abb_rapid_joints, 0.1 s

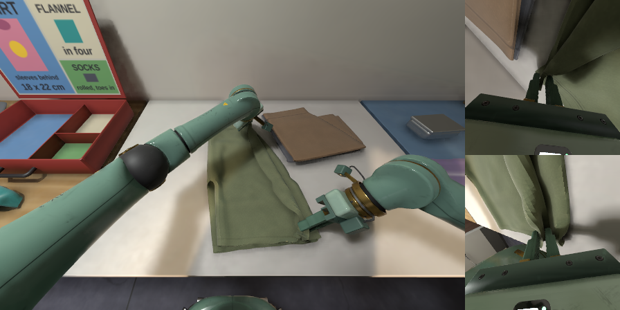R joints 33 67 -32 139 -114 86 24, 332 -178 34, -11 57 -81, 7 -81 -58, 13. L joints 81 -8 -61 51 49 -78 113, 727 -61 36, 61 -14 -78, -44 76 -48, 14. Torso joints 199. Base. Head 0 50. Camera 208 0 446, 64 0 -76, 0 -100 0
T_ROB_R: MoveAbsJ [32.7,67.4,-32.1,139.2,-113.8,86.0,24.0], vmax, fine, tool0;
T_ROB_R: g_MoveTo 13.2;
T_ROB_L: MoveAbsJ [80.6,-7.5,-61.5,51.2,49.0,-78.0,112.8], vmax, fine, tool0;
T_ROB_L: g_MoveTo 13.6;
Set_torso [198.6];
Set_base [0.0,0.0,0.0];
Set_head [0.0,49.9];

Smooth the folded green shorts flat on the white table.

T_ROB_R: MoveAbsJ [33.7,66.9,-32.8,139.3,-114.4,87.3,24.0], vmax, fine, tool0;
T_ROB_R: g_MoveTo 27.1;
T_ROB_L: MoveAbsJ [80.6,-7.5,-61.4,51.3,49.1,-78.2,112.9], vmax, fine, tool0;
T_ROB_L: g_MoveTo 27.6;
